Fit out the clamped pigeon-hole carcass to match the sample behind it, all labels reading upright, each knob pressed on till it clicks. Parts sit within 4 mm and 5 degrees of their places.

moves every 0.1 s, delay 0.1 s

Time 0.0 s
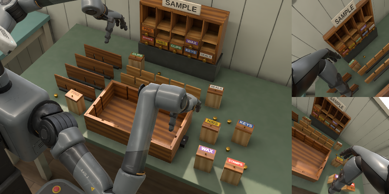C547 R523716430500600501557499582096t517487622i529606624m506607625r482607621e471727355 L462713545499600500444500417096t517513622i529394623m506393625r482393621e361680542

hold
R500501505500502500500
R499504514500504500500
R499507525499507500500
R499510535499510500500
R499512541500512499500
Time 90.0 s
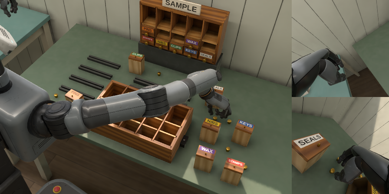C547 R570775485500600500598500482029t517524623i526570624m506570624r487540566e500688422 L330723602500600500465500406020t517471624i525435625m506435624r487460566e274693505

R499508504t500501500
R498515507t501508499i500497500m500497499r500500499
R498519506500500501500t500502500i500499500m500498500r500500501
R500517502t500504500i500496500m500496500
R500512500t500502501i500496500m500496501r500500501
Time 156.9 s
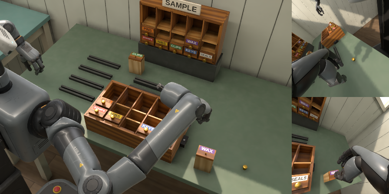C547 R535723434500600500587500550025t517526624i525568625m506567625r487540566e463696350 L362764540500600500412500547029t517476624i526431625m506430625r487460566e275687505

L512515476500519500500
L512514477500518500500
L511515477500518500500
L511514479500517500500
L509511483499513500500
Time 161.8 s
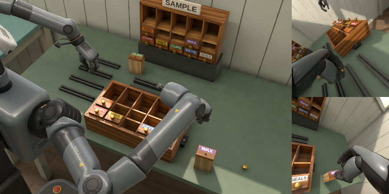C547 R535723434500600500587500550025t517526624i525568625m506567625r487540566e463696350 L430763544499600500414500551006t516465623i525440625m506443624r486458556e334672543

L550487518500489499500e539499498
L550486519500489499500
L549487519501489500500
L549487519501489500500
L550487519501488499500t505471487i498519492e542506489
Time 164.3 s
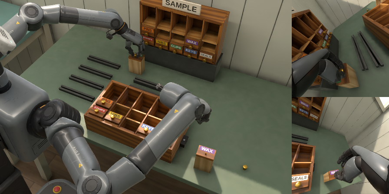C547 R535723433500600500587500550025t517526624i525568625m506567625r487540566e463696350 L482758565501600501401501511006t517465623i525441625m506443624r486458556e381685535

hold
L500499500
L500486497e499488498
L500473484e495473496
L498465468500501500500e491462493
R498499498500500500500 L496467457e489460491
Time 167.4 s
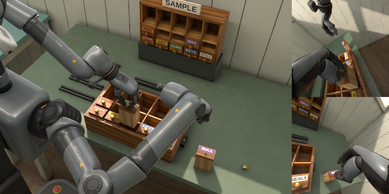C547 R535723433500600500587500550025t517526624i525568625m506567625r487540566e463696350 L477729457500600500402500519006t517465623i525441625m506443624r486458556e379635480

L500500500
hold
Le501502512
Le502504522
Le502506525
Le503508527
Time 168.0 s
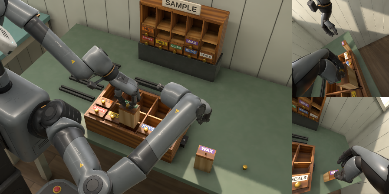C547 R535723433500600500587500550025t517526624i525568625m506567625r487540566e463696350 L477729456500600500402500519006t517465623i525441625m506443624r486458556e379636484

Le503511530
Le504515533
L500499500e505519535
Le505522535
Le505524533
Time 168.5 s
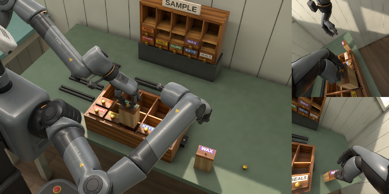C547 R535723433500600500587500550025t517526624i525568625m506567625r487540566e463696350 L477729456500600500402500519006t517465623i525441625m506443624r486458556e381643500

L499498500498500498500e502518524
L499497500496499497500
L498502499496499497500
L498509499498499498500
L499512500
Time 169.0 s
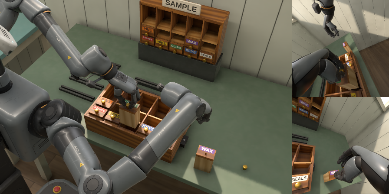C547 R535723434500600500587500550025t517526624i525568625m506567625r487540566e463696350 L477729456503600496402504518006t517465623i525441625m506443624r486458556e382650511

L500512500t505472487i498521491m500511495
L500510500
L499509500
L499505500
hold
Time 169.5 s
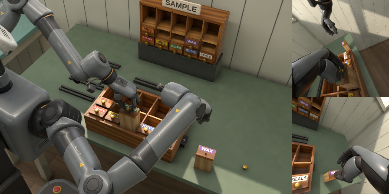C547 R535723434500600500587500550025t517526624i525568625m506567625r487540566e463696350 L477735456504600496402504517006t517465623i525441625m506443624r486458556e384652512

L500500500
hold
hold
L499506500
L499514500
L499521500500500499500e508512504
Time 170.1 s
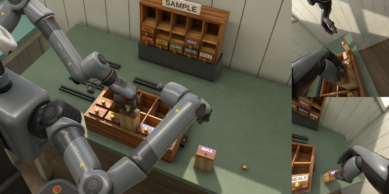C547 R535723433500600500587500550025t517526624i525568625m506567625r487540566e463696350 L477737456504600496402505517006t517465623i525441625m506443624r486458556e384653513

L500525501e509516506
L499527500e510520508
L500527500e510522508
L500524500e509520507
L500519500t504478491i499516493m500509496e507516505
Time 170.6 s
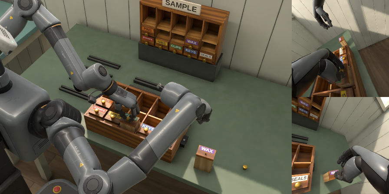C547 R535723434500600500587500550025t517526624i525568625m506567625r487540566e463696350 L477750456504600496402505517006t517465623i525441625m506443624r486458556e389662516

L499512500t501492498i500506498m500503499
L499507500t500501500i500499500m500499500
Lt500501500i500499500
Lt500501500i500498500m500498500
Lt500502500i500498500m500498500
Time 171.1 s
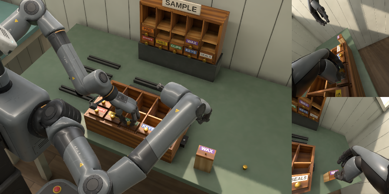C547 R535723433500600500587500550025t517526624i525568625m506567625r487540566e463695350 L477756456505600496402505517010t517466623i525439625m506442625r486458556e391667517

Lt500506500i500495500m500493500r500501502
L500501500t500508500i501494499m500491500r500501505
Lt500505500m500491500r500501505
Li500498500m500497500r500501505
R501501500t500498500i500502500m500502500 L499497500r500501505
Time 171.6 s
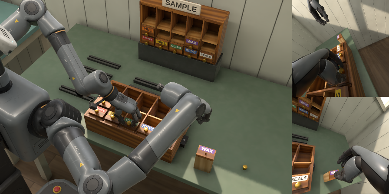C547 R535723433500600500587500550025t517526624i525568625m506567625r487540566e463696350 L477757456505600496402505517025t517474623i525433624m506433625r487459560e391668518

R507507499500502500500 L499487501500499500500i500501500r500501505
R516515497500504500500m500502500 L497478505500498500500m500501500
R526524495500506500500 L488479521500495500500
R533531493500507500500 L478485538500492501500e468483518
R536534494500508499500 L474490548500490501500e462486522
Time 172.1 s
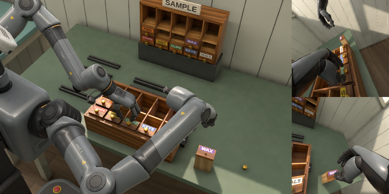C547 R542729432499600500589501545028t517524624i526569625m506569625r487540566e465694352 L474749460505600496401505513025t517474623i525433624m506433625r487460566e386662519

R536535494499509499500 L472492550500490501500e460489522
R537535493500509499500 L472494550500489501500e459491520
R537534492500508499500 L472494549501489501500e458492516
R538533492500508499500e522483523 L472494549501489501500e457493513
R538532492500509498500e524479529 L472493550500489501500e457493510
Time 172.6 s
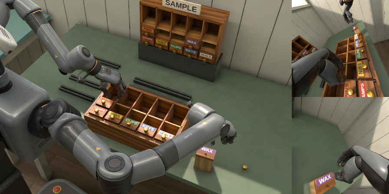C547 R562748429499600500595501531029t517524624i526569625m506569625r487540566e475689360 L460745486505600497400505494024t517474623i525433624m506433625r487460566e365657530

R538532493500509498500e526484534 L472493550500489501500
R538532494500508498500e526493536 L472494550500490502500
R538532493500508498500e526502537 L472494550501490502500
R536530493500508498500e523510534 L472493549501489501500
R528526495500506499500 L472493549500489501500
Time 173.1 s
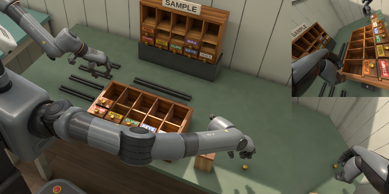C547 R582766426499600500599501516029t517524624i526569625m506569625r487540566e489682378 L445741513504600497403504475024t517474623i525433624m506433625r487460566e341655534

R520517498500504499500 L472493549500489501500
R511508499 L471493549501489502500
R503502500501501498500 L469492547501489502500
L465492543500488501500
R500499499 L459492538500487501500e457517492
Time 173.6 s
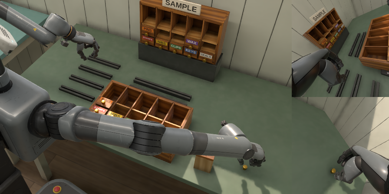C547 R591775425499600500600501509029t517524624i526569625m506569625r487540566e495688387 L430737539503600498410502455024t517474623i525433624m506433625r487460566e321657533

L455491532501487501500e453524490
L451492527501487501500e453527485
L449492523500487501500
L448491521500487502500
L448490522501487502500
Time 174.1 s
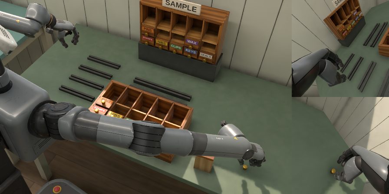C547 R591775425500600501600500509029t517524624i526569625m506569625r487540566e495688386 L405733555503600499424502435024t517474623i525433624m506433625r487460566e296670525

L448490522501486502500
L448491521500486502500e470534474
L449492520500487501500e476534474
L450491520500487501500e482525475
L447492521500486502500e486518475
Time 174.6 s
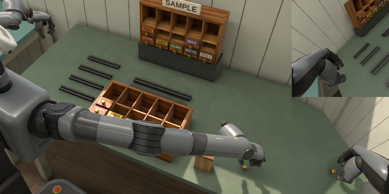C547 R591775425500600501600500509029t517524624i526569625m506569625r487540566e495688387 L377728567502600500442501419024t517474623i525433624m506433625r487460566e278687511

L448491522500487502500e487519477
L450491521500487502500e491516481
L459492517500489502500e495511487
L471494512500492501500
L485496507
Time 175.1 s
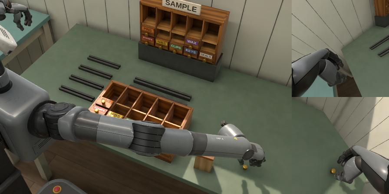C547 R591775425500600501600500509029t517524624i526569625m506569625r487540566e495688386 L351724577500600499462500407024t517474623i525433624m506433625r487460566e272697500

L496499502
hold
hold
R499508502499500501500t500502500i500498500m500498500
R498516504t501507499i500496499m500497499
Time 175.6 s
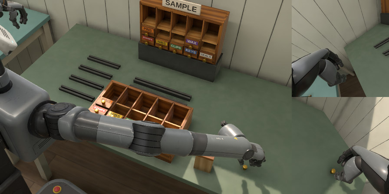C547 R591775424500600501600500509029t517524624i526569625m506569625r487540566e495688386 L347723579500600500465500406024t517474623i525433624m506433625r487460566e271697498

R498519503t500503500i500497500m500498500
R500517501t500505500i499495500m500495500
R500511499t500503500
R500506500t500504500i499494500m500495500
Rt500504500i499494500m500495500
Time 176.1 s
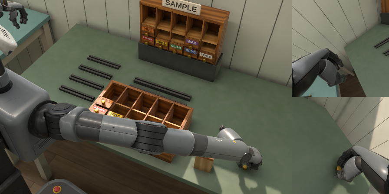C547 R590783425499600500600501508018t517530624i525564625m506564625r487540566e497691390 L348723579500600500465500406024t517474623i525433624m506433625r487460566e271697498

Rt500504500i499494500m500495500
Rt500504500i499494500m500495500
Rt500503499i500497499m500499499
Rt501515495i499492497m500494497r500500499
Rt503527489i499487494m500488494r500500497
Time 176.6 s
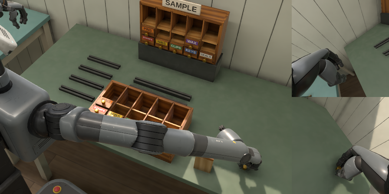C547 R591784426499600500600501508010t517532624i524558626m506559625r487540566e497691390 L347723579500600500465500406024t517474623i525433624m506433625r487460566e271697499

Rt505533485i499483493m500485493
Ri499483493r500500497
R500498500m500485493r500500497
R499490500i499483493m500484492
R495481500r500500497
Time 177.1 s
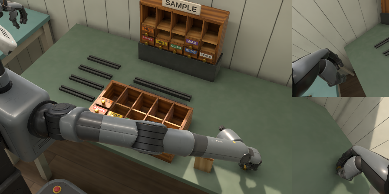C547 R591784425499600500600501508006t516536623i524558625m506559624r487540563e497691390 L347723579500600500465500406024t517474623i525433624m506433625r487460566e271697499

R484472500500501501500t504528488i499484493m500486493r500500497
R473467500500502501500t503521492i499487495m500489495
R468465500501502501500t504523491m500488494r500501497
R466465501501502501500t504526489i499485494m500487493
R466465501500502501500t505529486i499483493m500485492
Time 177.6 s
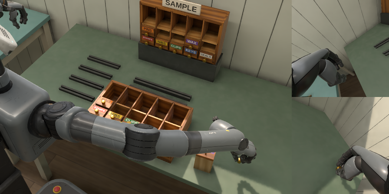C547 R581768426499600500600501507006t516535623i524557625m506559624r487541558e490683378 L347723579500600500465500406024t517474623i525433624m506433625r487460566e271697499

R466465502500503501500t505531486r500501499
R463467502500504501500r500502499
R460473502500506501500
R457485501499508501500
R458497501499510501500e484503485
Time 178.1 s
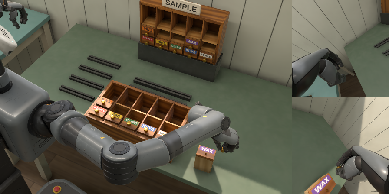C547 R562751426500600501600500500006t517536623i524558625m506559624r486543556e476681362 L347723579500600500465500406024t517474623i525433624m506433625r487460566e271697499

R472508501500507501500
R488515500500503501500
R497513499t504527488i499484493m500486493
Rt503521492i499487495m500489495
hold
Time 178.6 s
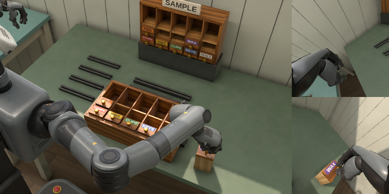C547 R550754426500600500599500490006t517536623i524558625m506559624r486543556e472682358 L347723579500600500465500406024t517474623i525433624m506433625r487460566e271697498

hold
hold
R499504500
R499508500500500499500
R499510500
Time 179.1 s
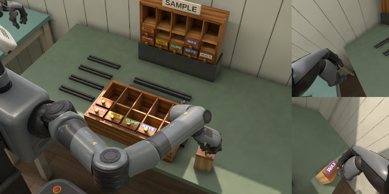C547 R549754426499600500600501490006t517535623i524557625m506559624r486543556e472682358 L347723579500600500465500406024t517474623i525433624m506433625r487460566e271697498

R500510499
R500510499
R500511499t504524491i499487495
R501511499t504527489i499485494m500487494
Rt505530487i499483493m500486493
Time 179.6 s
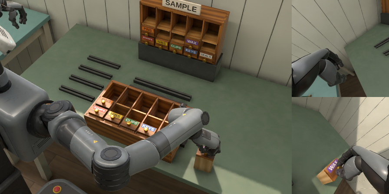C547 R549757426501600501600499490006t517535623i524557625m506559624r486543556e473682359 L347723579500600500465500406024t517474623i525433624m506433625r487460566e271697498

Rt504531485m500485492
Rm500485493
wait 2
R500499499
R499487500
R493472507e493504493
R483460513500501500500t504524490i499486494m500487493
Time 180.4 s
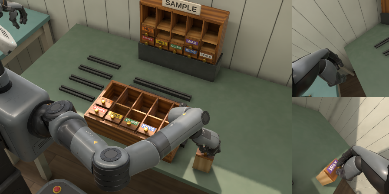C547 R549756426500600500600500490006t516536623i524557625m506559624r486543556e472682358 L348723579500600500465500406024t517474623i525433624m506433625r487460566e271697498

R474457519500501500500t504523491i499487495m500488494
R471459521500501500500t504526489i499485494m500486493
R472461523500502501500t505529487i499484493m500485492
R472463523t505531486i499483493m500484492
R469465525500501501500e509500506
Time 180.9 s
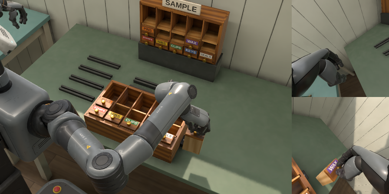C547 R536734435501600500599499488006t516535623i524557625m506559624r486543556e470682357 L347723579500600500465500406024t517474623i525433624m506433625r487460566e271697498

R465468526500501500500e512500510
R462476529500502500500
R460486531
R459495533500502500500
R459502533500502500500
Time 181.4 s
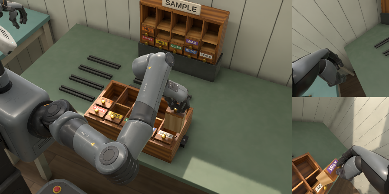C547 R517720448501600500599499485006t516536623i524557625m506559624r486543556e477680363 L347723579500600500465500406024t517474623i525433624m506433625r487460566e271697499

R461508530500502501500
R466511526
R479516515500501500500
R493519505
R500513500
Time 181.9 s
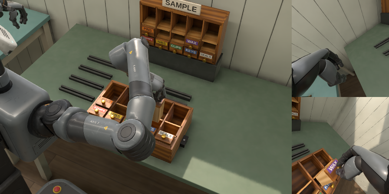C547 R499725462502600500598499482006t516536623i524557625m506559624r486543556e487676377 L347723579500600500465500406024t517474623i525433624m506433625r487460566e271697499

hold
hold
hold
hold
hold
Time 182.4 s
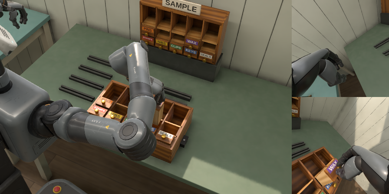C547 R499729462501600500598499482006t516536623i524557625m506559624r486543556e487676377 L347723579500600500465500406024t517474623i525433624m506433625r487460566e271697499

hold
R497505499499500498500
R495509498499501496500
R497511498500501496500
R499510499
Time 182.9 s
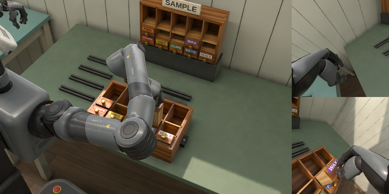C547 R498731461504600500598496481006t516536623i524557625m506559624r486543556e487676378 L347723579500600500465500406024t517474623i525433624m506433625r487460566e271697499

R500510499
R500509500
R500505500
hold
hold
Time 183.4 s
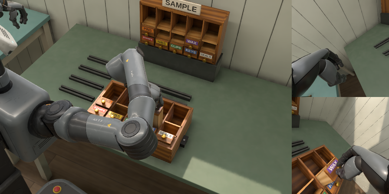C547 R498735461506600500598495481006t516536623i524557625m506559624r486543556e488677379 L347723579500600500465500406024t517474623i525433624m506433625r487460566e271697499

R499507500499500499500
R499515500
R499521500
R500524500
R500527499
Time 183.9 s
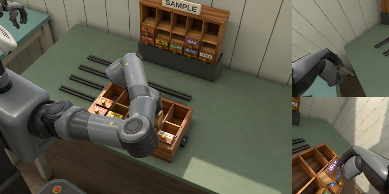C547 R498742461506600499598494481006t516536623i524557625m506559624r486543556e489677380 L347723579500600500465500406024t517474623i525433624m506433625r487460566e271697499

R500527499
R500523499e504500508
R500518500t503523491i499487495m500487494
R500512500t501508497i500495498m500496498
R500507500t500499500i500501500m500501500
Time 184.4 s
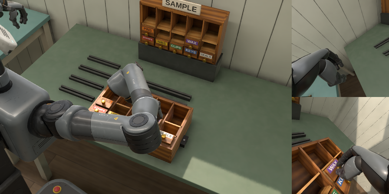C547 R498755461506600499598494481006t516535623i524557625m506559625r486543556e492678384 L347723579500600500465500406024t517474623i525433624m506433625r487460566e271697498

R500502500t500499500i500501500m500501500
Rt500498500i500502500m500501500
R500502500t500498500i500502500m500502500
Rt500495500i501507500m500506500r500499502
Rt501492500i501509499m500508499r500499505
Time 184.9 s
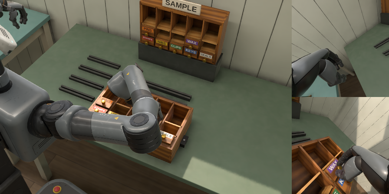C547 R498756461506600500598494481013t516532623i525561625m506562625r486543556e492679385 L347723579500600500465500406024t517474623i525433624m506433625r487460566e271697498

Rt501495500r500499505
Ri500503500m500502500r500499505
R500497500r500499505
R500487500i500498501m500498501r500499505
R501477499500498500500i500499500r500499504
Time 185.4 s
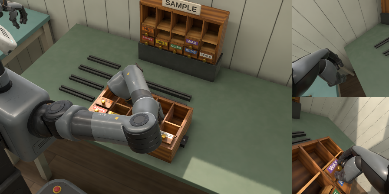C547 R498755461506600499598494481025t517526623i525568625m506568624r487541564e492679385 L347723579500600500465500406024t517474623i525433624m506433625r487460566e271697498

R508474497500491500500t500500501
R514475495499485501500t500496501i500504500m500504500
R517478494499483502500t500491501i501509500m500510500
R519481494500482502500t500486500i501514500m500515500
R519482494500482502500t500483500i502517500m500517500
